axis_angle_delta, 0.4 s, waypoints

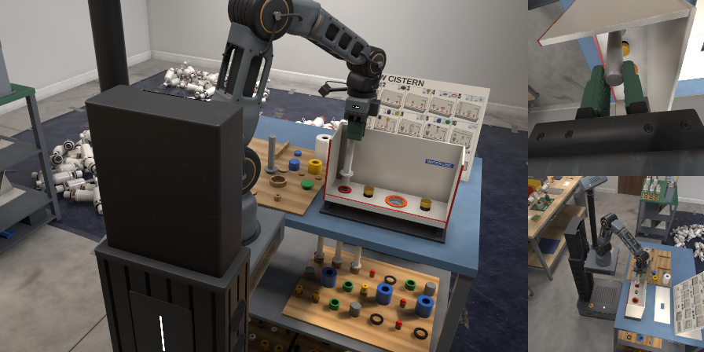R 382 -219 232, 0 0 -100, 100 -5 0, 18. Base. Camera -730 -365 701, 83 29 -48, 35 -94 3

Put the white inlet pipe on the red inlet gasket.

position: 0.5 0.0 -1.4; rotation: 0.19 -0.80 0.57 0.4; gripper: 0.9
base: 0.0 0.0 0.0
